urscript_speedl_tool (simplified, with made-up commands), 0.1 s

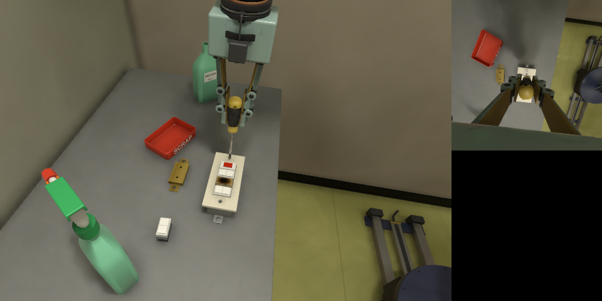R 42 416 500, -1 100 0, 98 1 -19, 31. Base. Camera 631, 4 74 67, 100 -5 0

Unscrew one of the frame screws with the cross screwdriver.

speedl(in_tool([-0.003, -0.002, -0.024, 0.01, 0.00, 1.33]), a=5)
rq_move(255)
set_base([0.000, 0.000, 0.00])
